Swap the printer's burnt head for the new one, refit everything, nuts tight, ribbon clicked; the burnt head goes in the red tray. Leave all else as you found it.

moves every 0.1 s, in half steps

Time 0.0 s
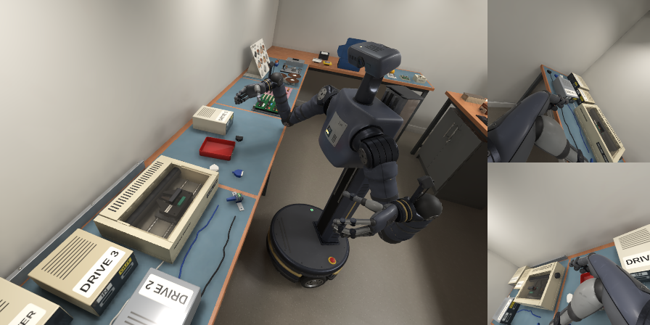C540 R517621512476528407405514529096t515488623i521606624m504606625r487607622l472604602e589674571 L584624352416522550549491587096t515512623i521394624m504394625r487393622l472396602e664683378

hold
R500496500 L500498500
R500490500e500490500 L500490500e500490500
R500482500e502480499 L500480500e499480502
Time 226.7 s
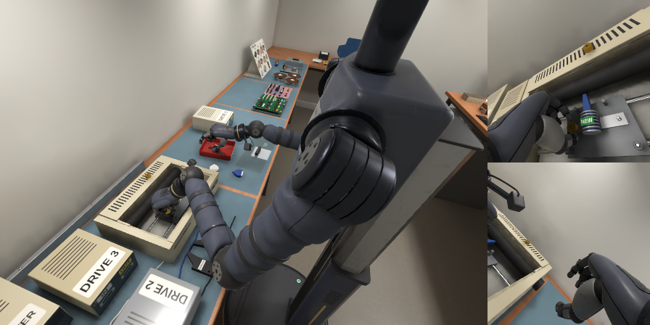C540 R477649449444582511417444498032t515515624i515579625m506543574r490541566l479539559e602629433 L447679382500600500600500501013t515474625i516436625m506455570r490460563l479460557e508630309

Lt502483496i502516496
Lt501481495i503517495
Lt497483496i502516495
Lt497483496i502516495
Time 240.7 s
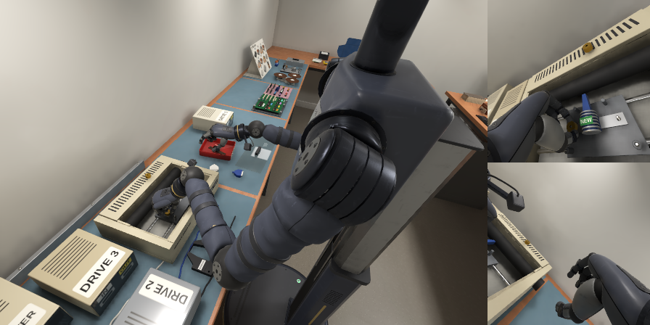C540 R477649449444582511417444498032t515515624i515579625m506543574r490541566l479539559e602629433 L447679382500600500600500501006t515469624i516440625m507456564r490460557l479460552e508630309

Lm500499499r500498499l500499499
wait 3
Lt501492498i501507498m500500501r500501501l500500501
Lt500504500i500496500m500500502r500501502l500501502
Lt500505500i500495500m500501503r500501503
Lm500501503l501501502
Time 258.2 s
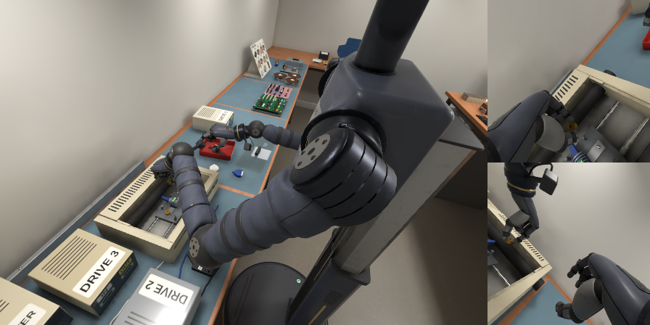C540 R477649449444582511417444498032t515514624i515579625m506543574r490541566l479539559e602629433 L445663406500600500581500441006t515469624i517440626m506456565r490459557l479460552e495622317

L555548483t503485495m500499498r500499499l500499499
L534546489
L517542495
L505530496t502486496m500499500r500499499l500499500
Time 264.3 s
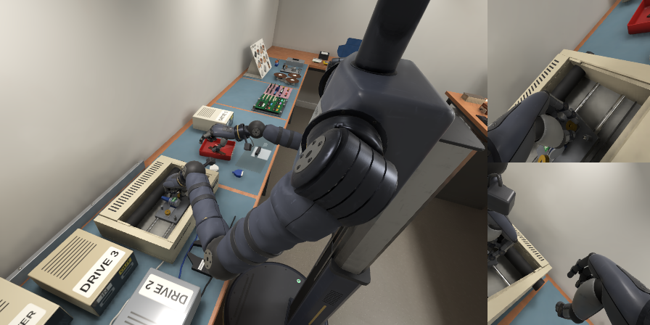C540 R477649448444582511417444498032t515515624i515579625m506543574r490541566l479539559e602629433 L455678403500600500581500441000t508466625i527448625m506455569r490458562l478459556e503627313

Lt493500499i504495501
Lt495501499i504494500
Lt501504499i499493500
Lt510507500i492492500
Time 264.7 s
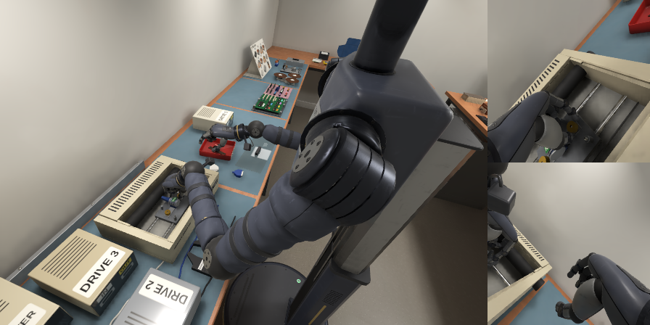C540 R477649449444582511417444498032t515515624i515579625m506543574r490541566l479539559e602629433 L454679403500600500581500441006t504469624i529441626m506455569r490458562l478459556e503627313

Lt515506500i486493500
Lt514503500i488497500
Lt508496499i493504499
Lt503488498i500513498
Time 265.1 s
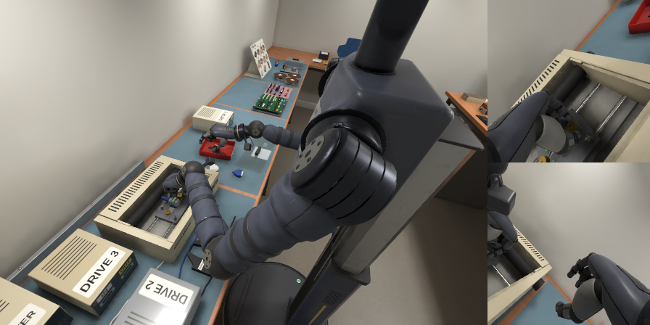C540 R477649449444582511417444498032t515514624i515579625m506543574r490541566l479539559e602629433 L454679403500600500581500441010t519471624i516438626m506455569r490458562l478459556e503627313

Lt500482496i502518496
Lt496484496i503517495
Li503517494
Lt496484495
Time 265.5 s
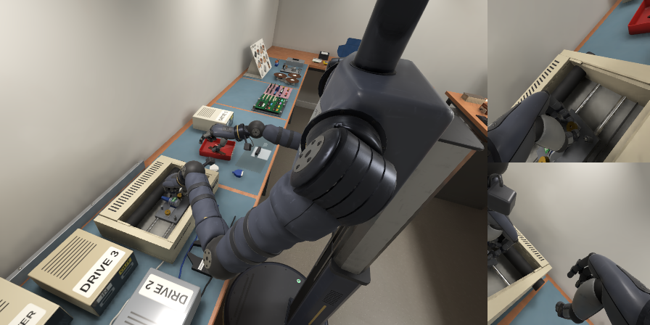C540 R477649449444582511417444498032t515515624i515579625m506543574r490541566l479539559e602629433 L454678404500600500581500441006t517469625i517441626m506455569r490458562l478459556e503627313

Lt497483495i503517494
Lt497482495i502517494
Lt498481495i502517494
Lt499481495
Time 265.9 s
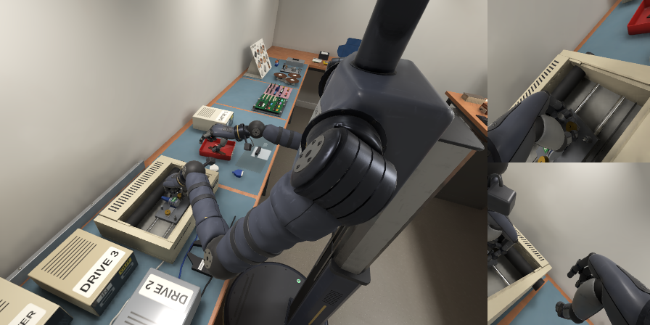C540 R477649449444582511417444498032t515515624i515579625m506543574r490541566l479539559e602629433 L455678404500600500581500441004t513469625i522444626m506455569r490458562l478459556e503627313

Lt500480495i500516494
Lt501480496i498516495
Lt494496499i504500500
Lt493499499i505497500
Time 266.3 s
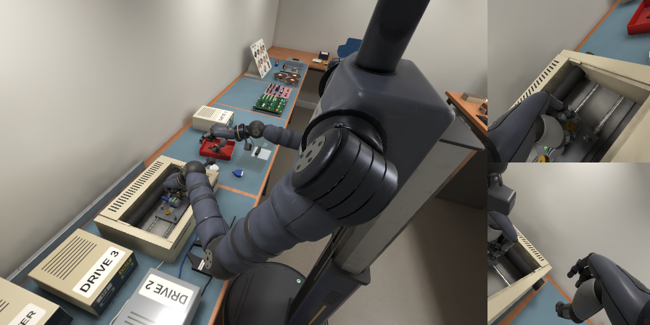C540 R477649449444582511417444498032t515514624i515579625m506543574r490541566l479539559e602629433 L455678403500600500581500441002t507467625i526446626m506455569r490458562l478459556e503627313

Lt493500499i506496500
Lt498502499i502494500
Lt506505500i495493500
Lt513506500i487493500
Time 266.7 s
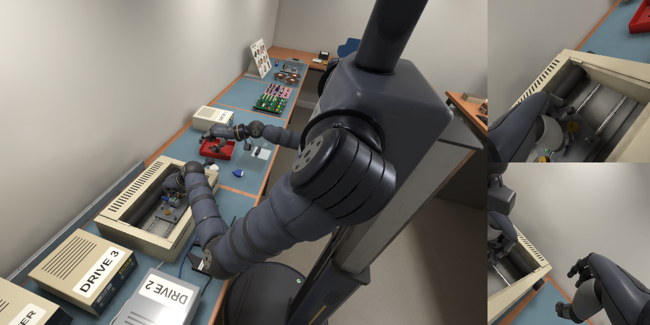C540 R477649449444582511417444498032t515514624i515579625m506543574r490541566l479539559e602629433 L454679403500600500581500441008t506470624i527439626m506455569r490458562l478459556e503627313

Lt515505500i486495500
Lt511500500i491501500
Lt505491498i498510498
Lt501483496i502517496
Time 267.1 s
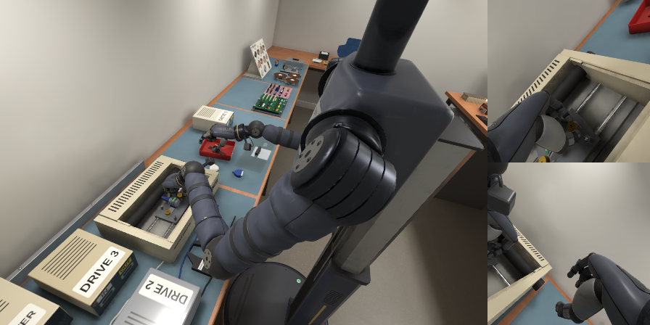C540 R477649449444582511417444498032t515515624i515579625m506543574r490541566l479539559e602629433 L454679403500600500581500441010t519471624i516438626m506455569r490458562l478459556e503627313

Lt500482495i503518495
Lt496484496
hold
Lt496484496i502517494
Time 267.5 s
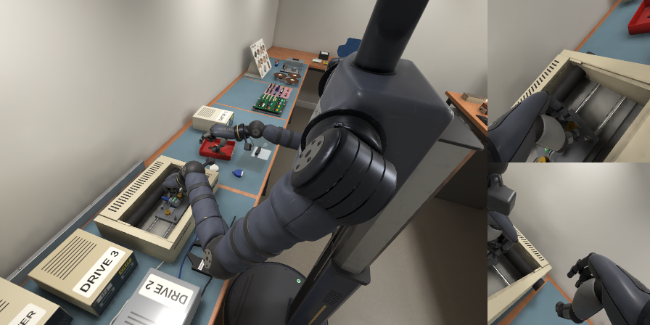C540 R477649449444582511417444498032t515515624i515579625m506543574r490541566l479539559e602629433 L454678404500600500581500441006t517469624i517441626m506455569r490458562l478459556e503627313

Lt497483495i503517494
Lt497482495
Lt498481495i502517494
Lt500480496i500517494
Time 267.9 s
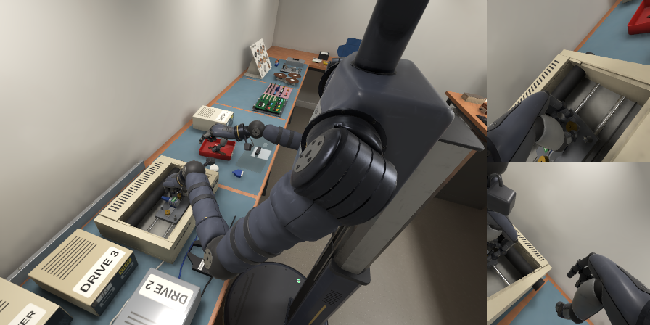C540 R477649449444582511417444498032t515515624i515579625m506543574r490541566l479539559e602629433 L455678403500600500581500441004t512468625i524444626m506455569r490458562l478459556e503627313

Lt501480496
hold
Lt494498499i503497501
Lt494501499i505494501
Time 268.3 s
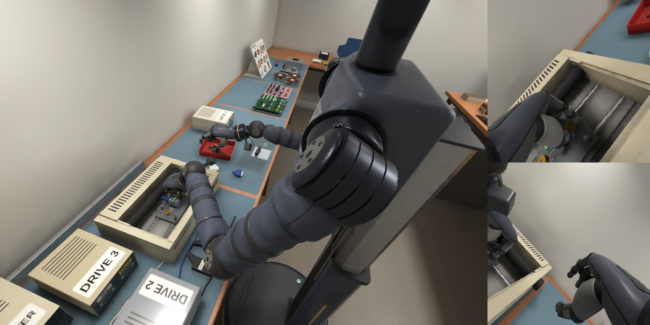C540 R477649448444582511417444498032t515515624i515579625m506543574r490541566l479539559e602629433 L455678403500600500581500441000t507466625i527448625m506455569r490458562l478459556e503627313

Lt495502499i503493501
Lt502505499i497492500
Lt511506500i490492500
Lt515506500i486494500
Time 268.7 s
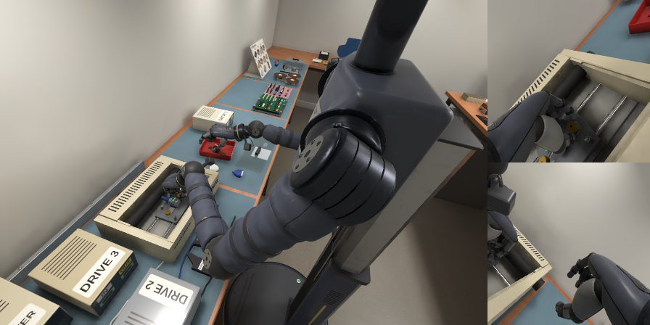C540 R477649449444582511417444498032t515514624i515579625m506543574r490541566l479539559e602629433 L454679403500600500581500441011t510472624i524437626m506455569r490458562l478459556e503627313

Lt513502500i489498500
Lt507494499i495506499
Lt502486497i500515497
Lt500482496i503519495
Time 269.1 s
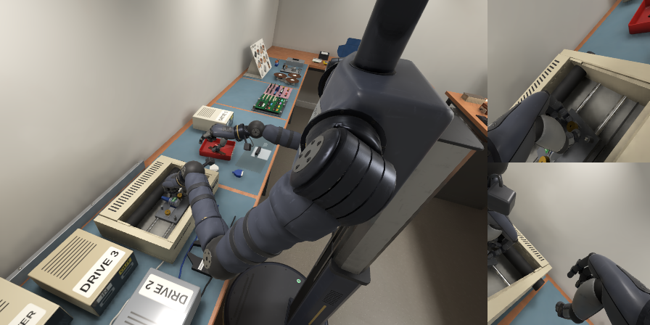C540 R477649449444582511417444498032t515514624i515579625m506543574r490541566l479539559e602629433 L454679403500600500581500441007t519470624i515440626m506455569r490458562l478459556e503627313

Lt496484496i503517495
Li503517494
Lt496484495i503517494
Lt497483495
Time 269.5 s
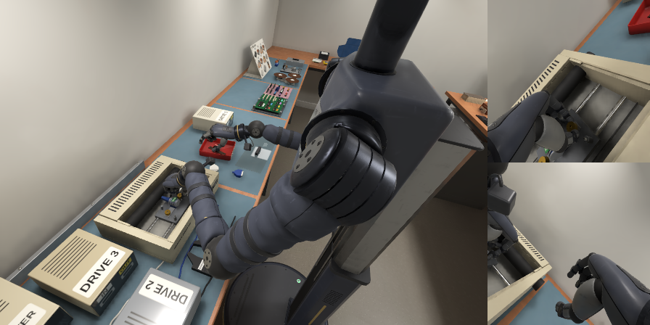C540 R477649449444582511417444498032t515514624i515579625m506543574r490541566l479539559e602629433 L454678403500600500581500441007t516469624i517440626m506455569r490458562l478459556e503627313

Lt497482495i503518493
Lt498481495i502518493
Lt500480496i502518494
Lt502480496
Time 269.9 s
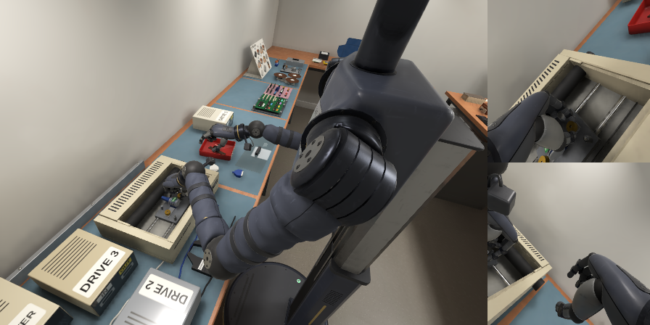C540 R477649449444582511417444498032t515514624i515579625m506543574r490541566l479539559e602629433 L455678403500600500581500441005t510469625i522443626m506455569r490458562l478459556e503627313

Lt504480496i499517495
Lt497497500i504501500
Lt495499500i505499500
Lt495500499i504497499
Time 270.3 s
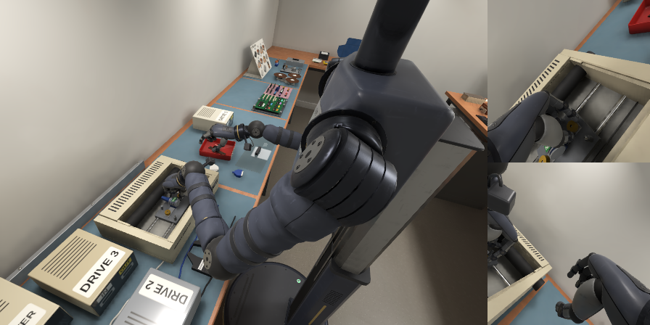C540 R477649448444582511417444498032t515515624i515579625m506543574r490541566l479539559e602629433 L454678403500600500581500441002t505467625i528445626m506455569r490458562l478459556e503627313

Lt500503499i500495500
Lt508507499i493493500
Lt514507500i487493500
Lt515505500i487496500
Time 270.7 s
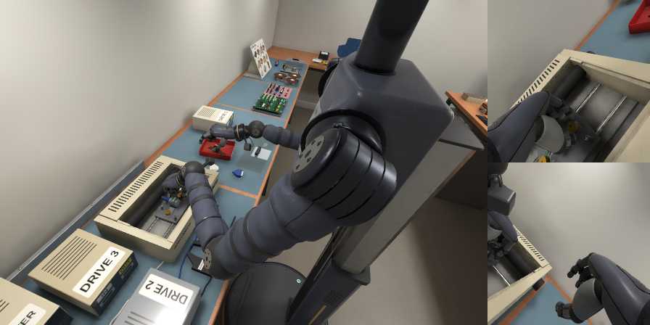C540 R477649449444582511417444498032t515515624i515579625m506543574r490541566l479539559e602629433 L454679403500600500581500441012t513473624i520437626m506455569r490458562l478459556e503627313

Lt510498500i493502500
Lt504489498i499511498
Lt500482496i502518495
Lt496483496i502517495
hold
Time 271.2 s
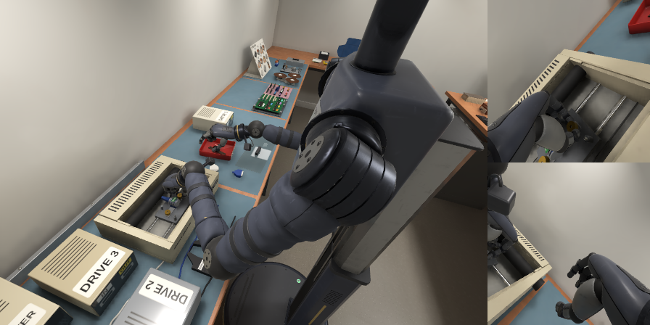C540 R477649449444582511417444498032t515515624i515579625m506543574r490541566l479539559e602629433 L454679403500600500581500441007t518470624i516440626m506455569r490458562l478459556e503627313

Lt497484495i503517494
Lt497483495i504517494
Lt497482495
Lt498481495i503518494
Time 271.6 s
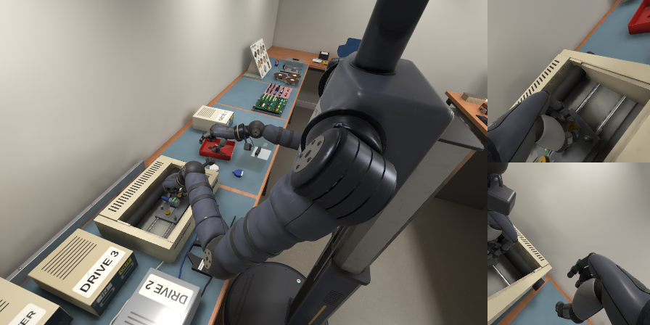C540 R477649449444582511417444498032t515515624i515579625m506543574r490541566l479539559e602629433 L454678403500600500581500441007t514470625i519441626m506455569r490458562l478459556e503627313

Lt499480495i502518494
Lt501479495
Li499517494
Lt496496500i503501500
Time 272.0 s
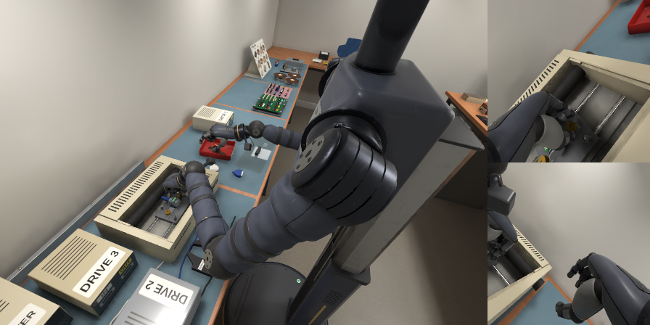C540 R477649449444582511417444498032t515515624i515579625m506543574r490541566l479539559e602629433 L455678403500600500581500441002t508467625i526446626m506455569r490458562l478459556e503627313

Lt495499500i504498500
Lt495501500i504496500
Lt499502499i502495500
Lt505505499i496493500
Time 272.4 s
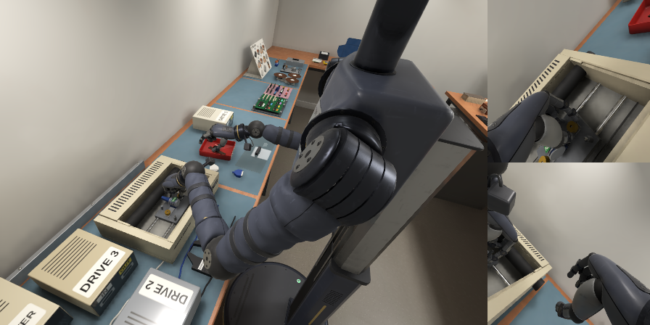C540 R477649449444582511417444498032t515515624i515579625m506543574r490541566l479539559e602629433 L454679403500600500581500441004t502468625i530443626m506455569r490458562l478459556e503627313

Lt512506499i489493500
Lt515505500i486495500
Lt512501500i490499500
Lt506493499i496507499
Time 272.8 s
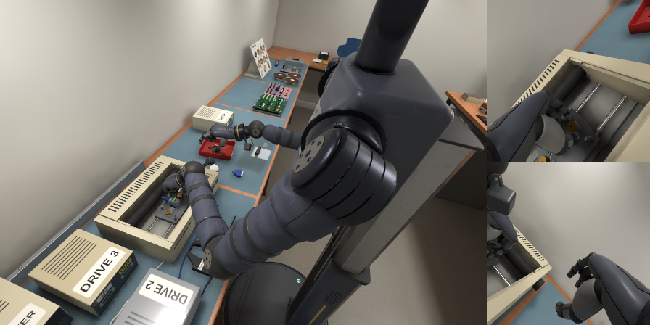C540 R477649449444582511417444498032t515515624i515579625m506543574r490541566l479539559e602629433 L454678403500600500581500441013t517473624i516436626m506455569r490458562l478459556e503627313

Lt501485497i501516497
Lt500482496i503519495
Lt496484496
hold
